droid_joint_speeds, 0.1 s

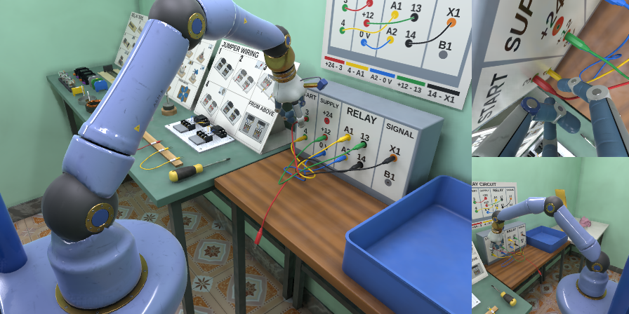R joints -12 39 2 74 -10 45 -159, 696 122 144, 39 -1 -92, -92 3 -39, 30, tips 0 28 103, 18 10 146, -18 9 146. Torso joints 468. Base. Camera -34 -523 582, 53 68 -50, 78 -62 -2

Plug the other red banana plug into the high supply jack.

[0.00, 0.00, 0.00, 0.00, 0.00, 0.00, 0.00, 0.80, 0.000, 0.000, 0.000, 0.000, 0.000, 0.000, 0.000, 0.000, 0.000, 0.000, 0.000, 0.000, 0.00]
